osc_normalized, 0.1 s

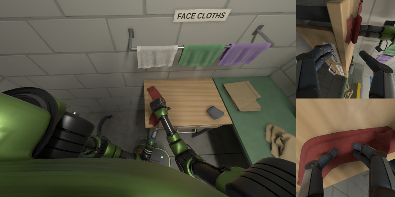R 467 16 821, 0 0 -100, -97 23 0, 36, tips 0 -27 146, 12 26 147, -12 26 146. L 305 1 808, 95 -17 -26, 25 -5 97, 69, tips 0 44 146, 12 -43 147, -12 -43 146. Base. Head 14 60. Camera 96 17 1638, 49 12 -87, 24 -97 0

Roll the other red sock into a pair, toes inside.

[-0.029, -0.024, 0.001, 0.000, 0.000, 0.000, 0.43, 0.000, 0.000, 0.000, 0.000, 0.000, 0.000, 0.000, 0.000, 0.000, 0.000, 0.000, 0.000, 0.000, 0.000, 0.000, -0.11, 0.000, 0.000, 0.000, 0.000, 0.000, 0.000, 0.000, 0.000, 0.000, 0.000, 0.000, 0.000, 0.000, 0.000]
